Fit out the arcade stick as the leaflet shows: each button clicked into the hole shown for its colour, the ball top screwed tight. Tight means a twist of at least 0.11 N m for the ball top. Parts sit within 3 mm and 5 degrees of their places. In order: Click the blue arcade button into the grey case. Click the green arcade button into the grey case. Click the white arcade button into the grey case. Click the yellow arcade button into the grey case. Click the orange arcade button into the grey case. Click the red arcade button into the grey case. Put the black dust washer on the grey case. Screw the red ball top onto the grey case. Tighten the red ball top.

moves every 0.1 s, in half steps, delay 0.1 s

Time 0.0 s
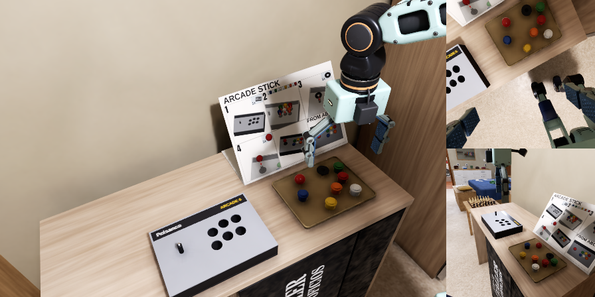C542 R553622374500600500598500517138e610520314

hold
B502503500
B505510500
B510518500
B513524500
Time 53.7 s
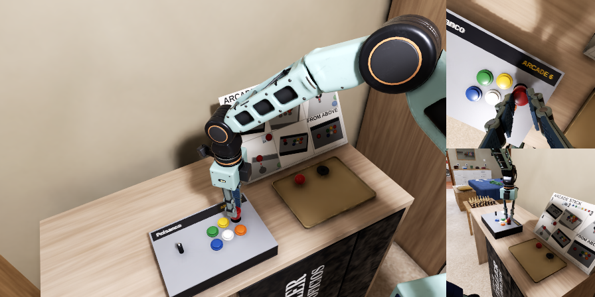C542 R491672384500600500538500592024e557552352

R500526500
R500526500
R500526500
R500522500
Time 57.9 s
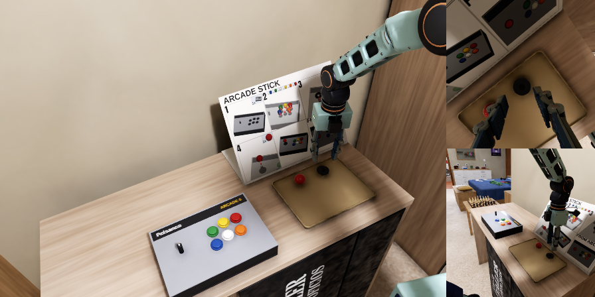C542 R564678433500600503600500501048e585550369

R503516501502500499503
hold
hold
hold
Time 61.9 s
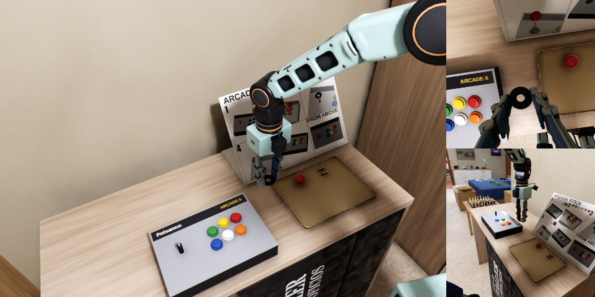C542 R511662398498600503583500556036e567542350

R413500443500472500500
R410500442498472501500
R412500441498472501500
R413500443501474502500
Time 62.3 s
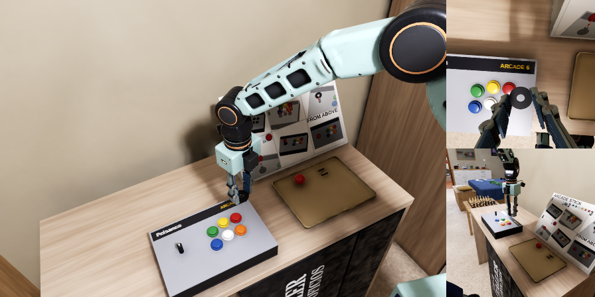C542 R492663385498600502569500572036e559546347

R411500444501472502500
R413500443500472500500
R413500443498472501500
R413500443499474503500
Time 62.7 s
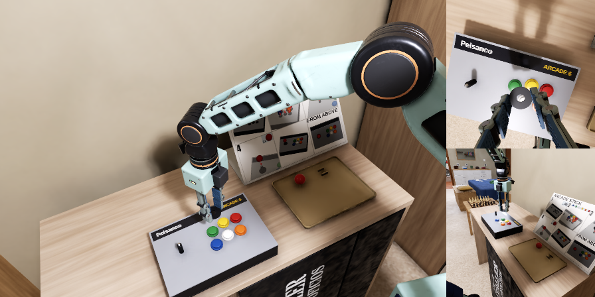C542 R473662372498600501552500585036e548553344

R414502445501474502500
R426506451501476502500
R440510461501480502500
R463520477499488503500
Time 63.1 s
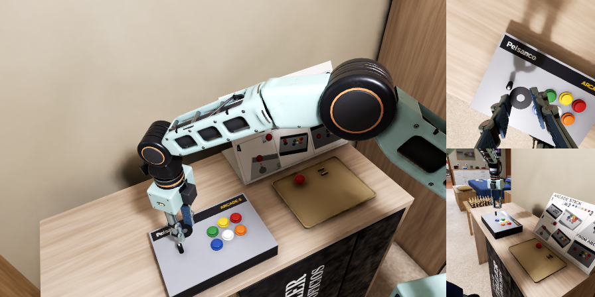C542 R458663362497600501538500593036e541561340

R481528489
R493522497
hold
hold
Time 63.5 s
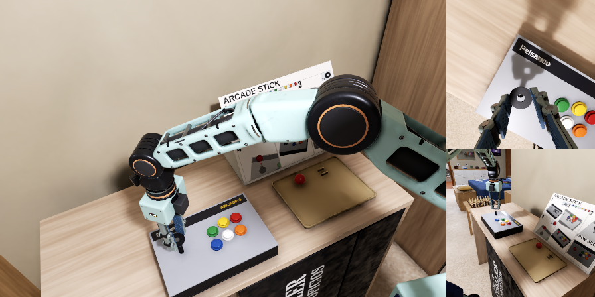C542 R454668360496600501535501594036e537566340

hold
R502512499
R502526496
R502532496502498499500
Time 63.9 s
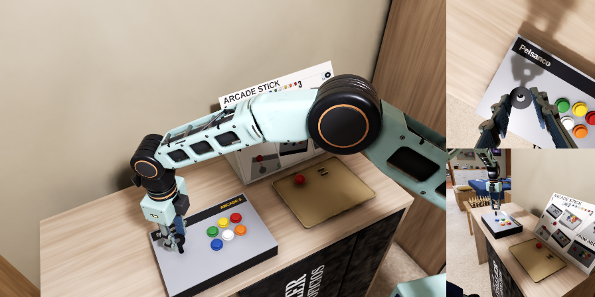C542 R455670360496600501535501594036e536567340

R500530500
R498528501500500500500
R500530500
R500528500
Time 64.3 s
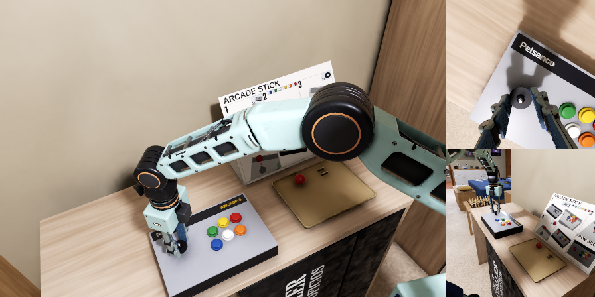C542 R455677360497600501534500594036e535570340

R500524500
R500516500
hold
hold
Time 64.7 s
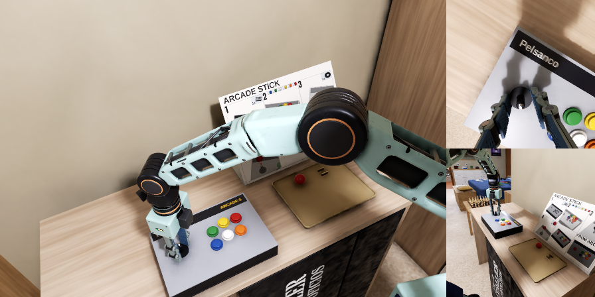C542 R455680359496600501534500594036e534572340

hold
R500500500500500500512
hold
hold
hold
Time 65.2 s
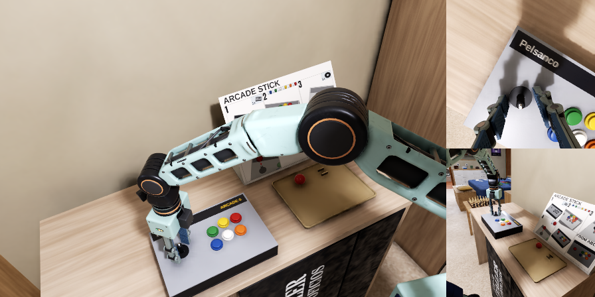C542 R455680359496600501534500594048e534572340

R500486500
R500464500
R501444502
R505432504
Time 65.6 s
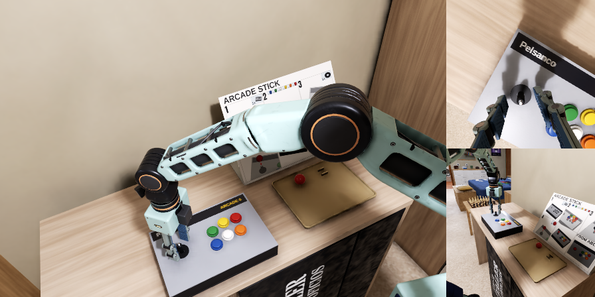C542 R455674360496600501534500594048e536568340

R516440513500494500500
R534462525499482498500
R551484536499472498500
R564494544499466498500
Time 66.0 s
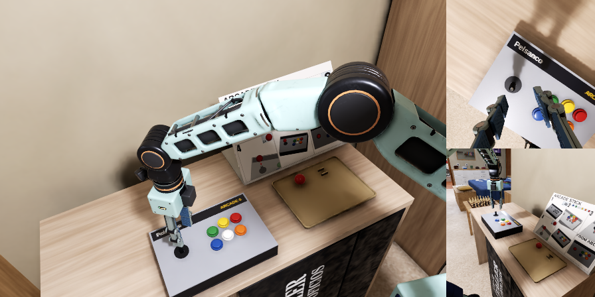C542 R460665364497600501526500597048e540562341

R570498549499462498500
R570500549499464498500
R570500549499464498500
R570500549499464498500
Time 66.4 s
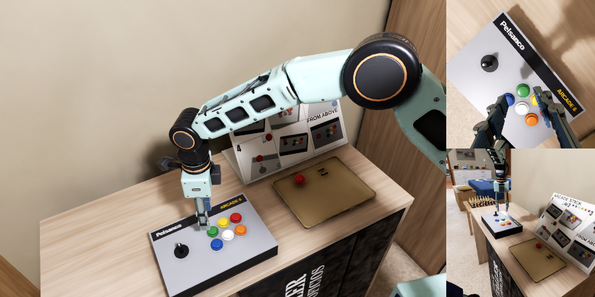C542 R477664375497600500495500600048e553554350

R570500549500464500500
R570500549502464499500
R570498549501464497500
R570500549499464498500
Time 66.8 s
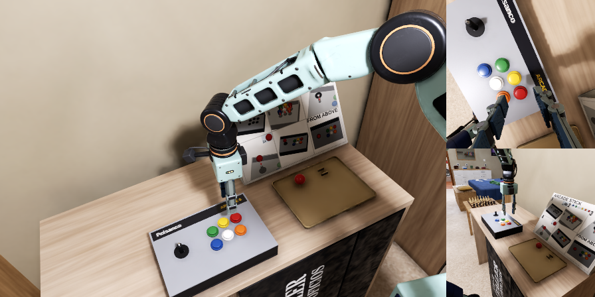C542 R492664386498600500468500595048e563550356

R570502549499464498500
R570500549501464497500
R569500548502464499500
R570500549500464500500
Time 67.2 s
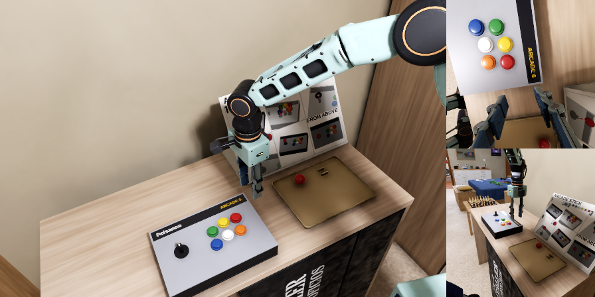C542 R505664396499600499446500584048e571549361

R571500551500464500500
R570500549499464498500
R570500549501464497500
R570500549502464499500
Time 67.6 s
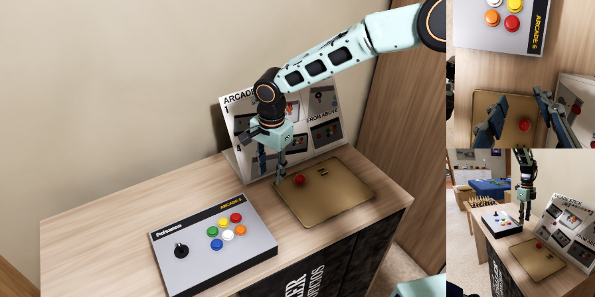C542 R520664407499600499425500566048e582548366

R570500549500464500500
R570500549500464500500
R563508547502464499500
R555520538502466499500
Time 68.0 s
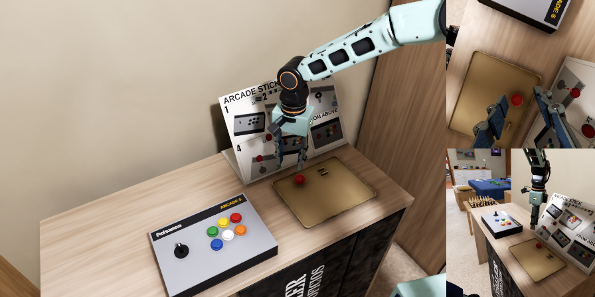C542 R537665419500600500409500541048e594549371

R542538530500474500500
R530558523500486500500
R516566513
R505558504
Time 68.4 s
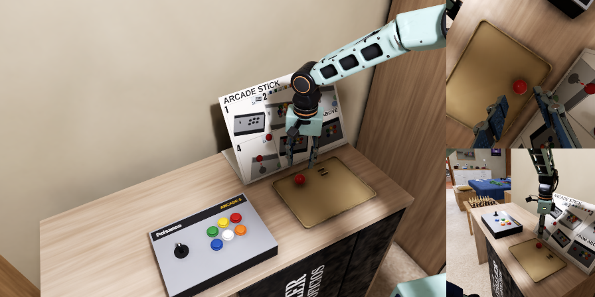C542 R544676424500600499404500528048e597555376

R500536500
R500514500
hold
hold
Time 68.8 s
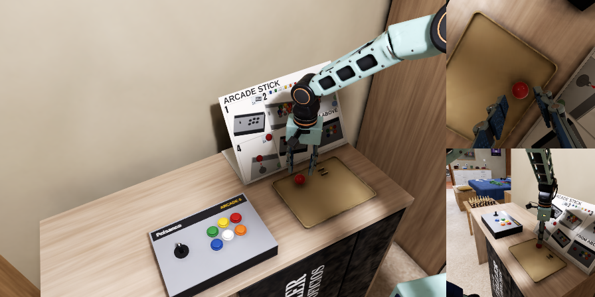C542 R544681424500600500404500529048e596557378

R500514500
R500526500
R499532498
R499532498
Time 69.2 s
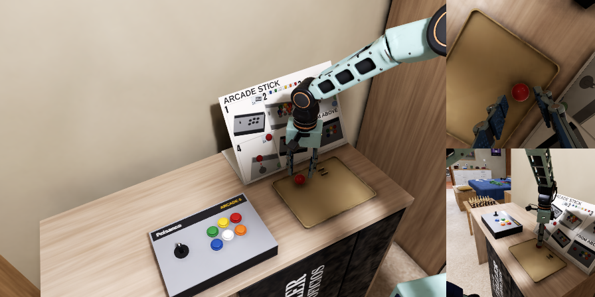C542 R544685424500600500404500529048e595560379

R502530499
R500526500
R500516500
hold
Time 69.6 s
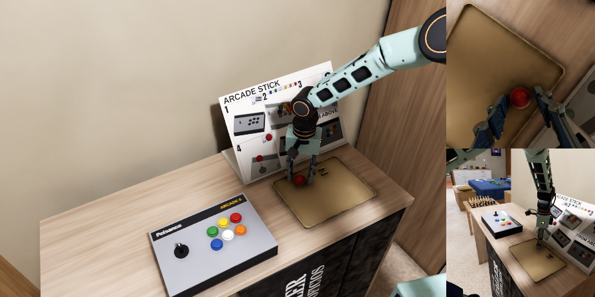C542 R544690424500600500404500529048e594562381

hold
R500498500500500500477
hold
R500500500
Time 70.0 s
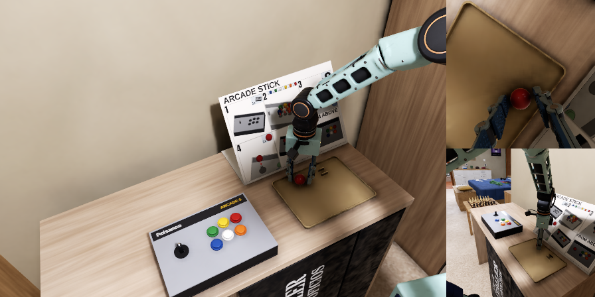C542 R544690424500600500404500529035e594563381

hold
hold
hold
R500476500500500500492
R499448498
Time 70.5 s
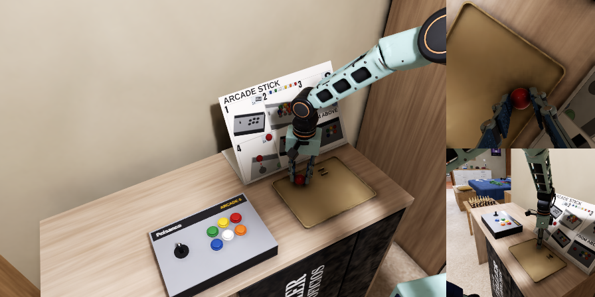C542 R544690424500600500404500529033e595562380

R494422494
R486408490
R476414482
R467428476499496498500
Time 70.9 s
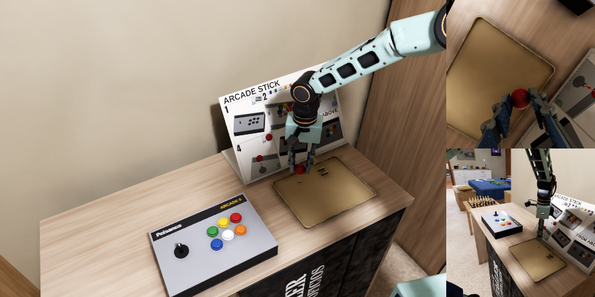C542 R542673422499600501404499529033e597552374

R459446472499482498500
R457462471500468500500
R453474469500464500500
R449480464498462501500
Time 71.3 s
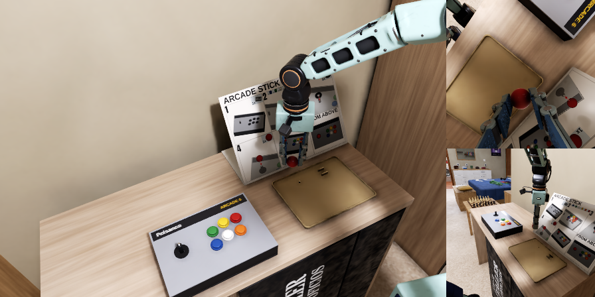C542 R534663417500600500401500516033e595548370

R443488459498462501500
R438494455500462500500
R435498454500464500500
R433498454500464500500
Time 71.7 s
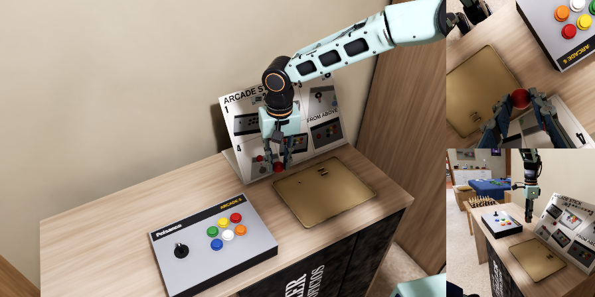C542 R520659407500600500401500484033e588549369

R433500454500464500500
R431500452500464500500
R434500453499464503500
R433500451499462503500
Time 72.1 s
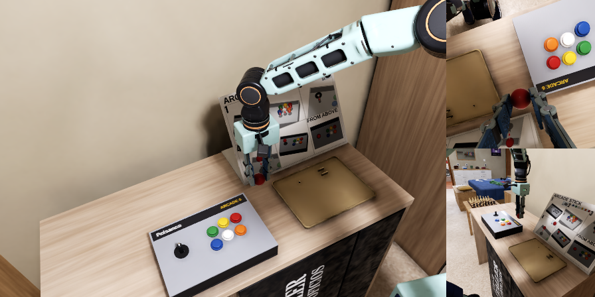C542 R506659396500600500409500458033e579553369

R433500451500462500500
R431500452500464500500
R431500452500464500500
R431500452501464502500
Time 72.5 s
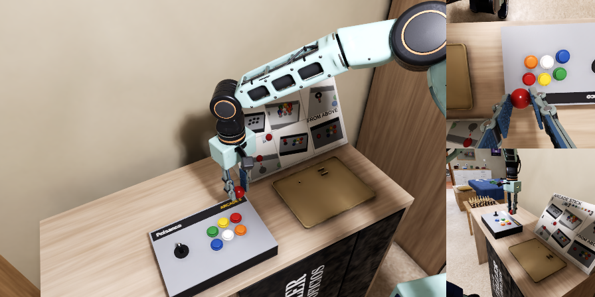C542 R491659386500600500425500434033e569558368

R431500452501464502500
R431500452498462501500
R431500452498462501500
R433500451501464502500
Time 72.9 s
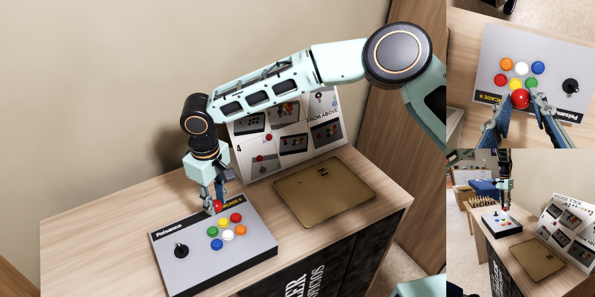C542 R476659375500600499446500416033e558564365

R433500451501464502500
R431500452501462502500
R436506456500464500500
R444510460500468500500
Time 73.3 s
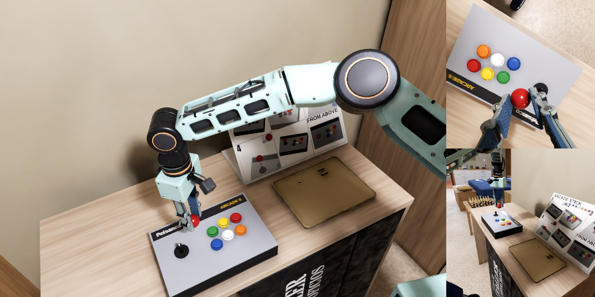C542 R462659365500600500472500404033e546572358

R463520474501480502500
R481528486501492502500e486526497
R492520496e496518505
R499508498498500501500e498506504
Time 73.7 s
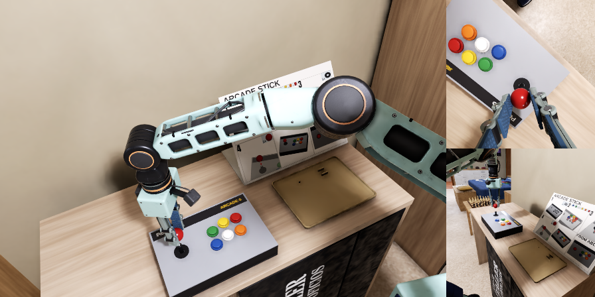C542 R455664359500600500484500401033e541578356

hold
R501500502
hold
R500508500
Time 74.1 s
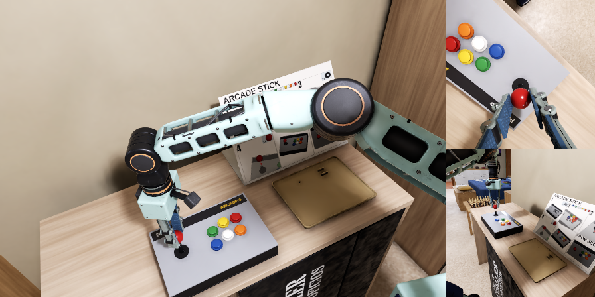C542 R455664360500600500484500401033e541578356

R502514499
R502518499
R501516502
R500514500
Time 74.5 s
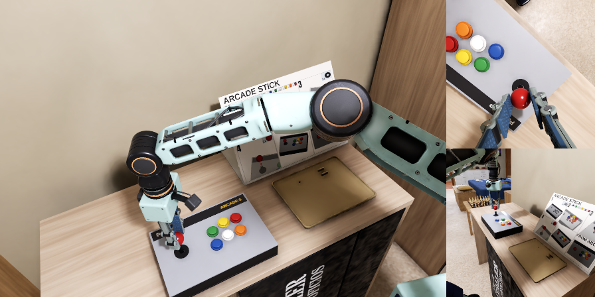C542 R455667360500600500484500401033e541579356

R500510500
R500508500
R500510500
hold
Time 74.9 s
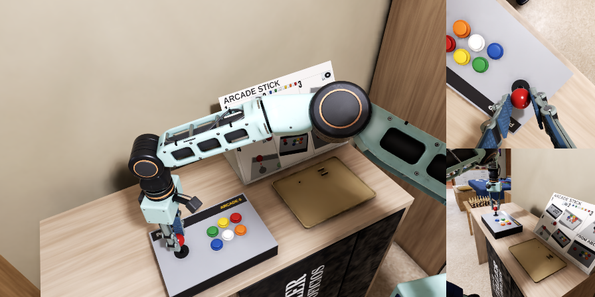C542 R455668360500600500484500401033e541580357

hold
R500502500
R500496500
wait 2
R501498502502514499500
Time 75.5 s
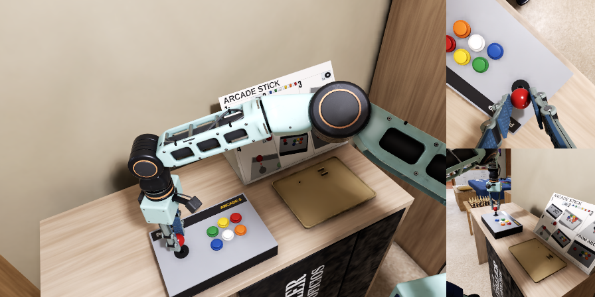C542 R455668360500600500484500401033e541579357

R501500502502534499500
R501500502500566500500
R501500502502594499500
R500502500502606499500
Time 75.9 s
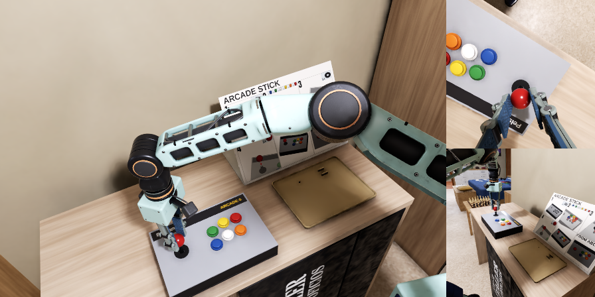C542 R455668360500600499458499409033e540578356

R500502500502608499500
R500502500502608499500
R501502502502608499500
R501502502502606499500e494492487
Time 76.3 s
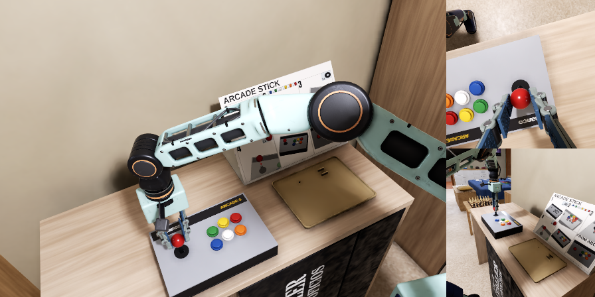C542 R455668360500600499403499477033e539575351

R501502502502608499500
R501502502502608499500
R501502502501608497500
R501502502501608497500
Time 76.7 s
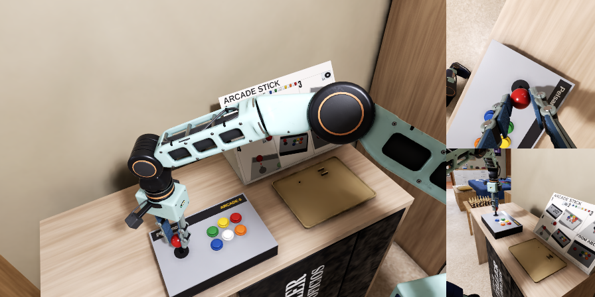C542 R455668360499600500411499546033e539573349

R501502502502608499500
R501502502502608499500
R501502502501608497500
R501502502502608499500
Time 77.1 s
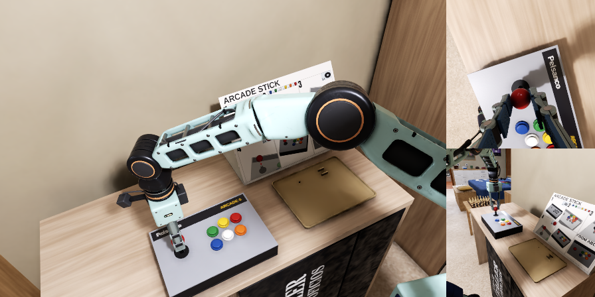C542 R455668360499600500473500596033e537571345

R501502502502608499500
R501502502500608500500
R501502502502610499500
R501502502502610499500e494498485
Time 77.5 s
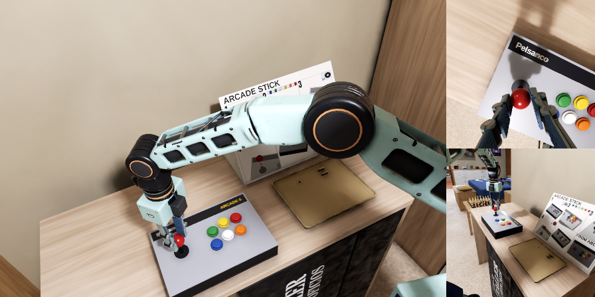C542 R455669360500600500560501580033e535569339

R501502502502608499500
R501502502502608499500
R501502502502608499500
R502502503502608499500
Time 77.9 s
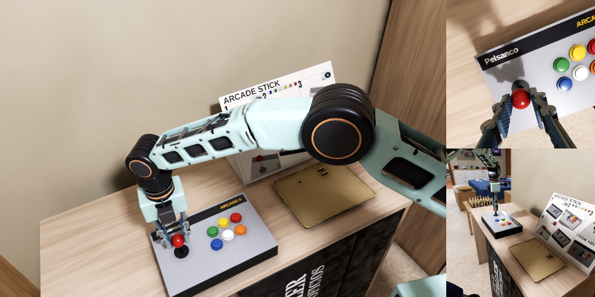C542 R455669360499600499599501511033e534568336

R502502503502608499500
R501502502502608499500
R501502502501610497500
R501502502501608497500
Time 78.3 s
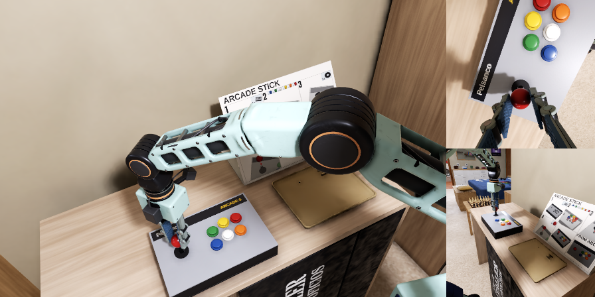C542 R455669360499600500576500435033e532568331

R501502502502608499500
R501502502502608499500
R501502502501602497500
R501502502501578497500
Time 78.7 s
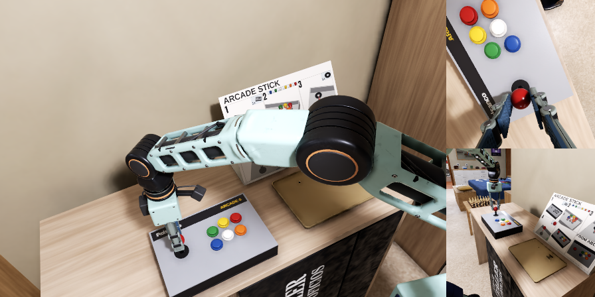C542 R455669360499600499505499400033e530569326

R501502502502552499500
R502502503502540499500
R504504502501536497500e482516459
R505504504501536497500e470534426
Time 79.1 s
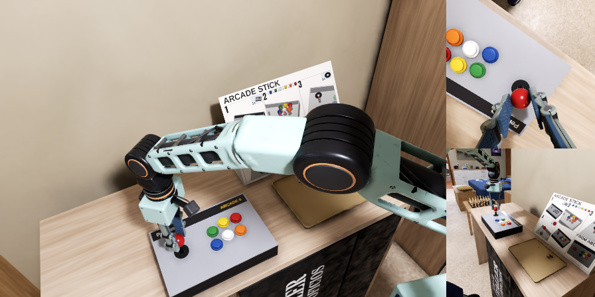C542 R455669360500600499465499406033e528570322

R502502503503532498500e469542422
R501502502503518498500
hold
hold
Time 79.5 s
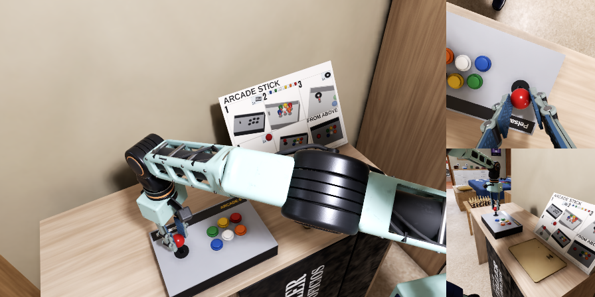C542 R455669359500600499448499415033e525575313

R502502503503498501510
hold
hold
hold
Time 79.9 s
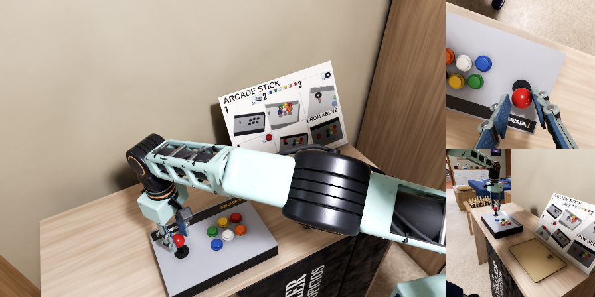C542 R455669360499600499448499415042e525575312

R498500497502486499500
R499500498502444499500e499502503
R500500500499406498500
R500500500499392498500
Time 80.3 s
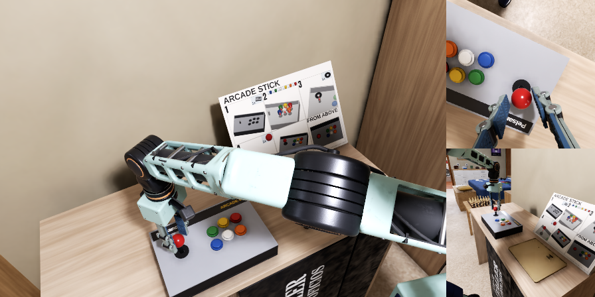C542 R455669360500600500474500403043e525575313

R500500500498392501500
R499500498498390501500
R501498502500388500500
R500500500500390500500
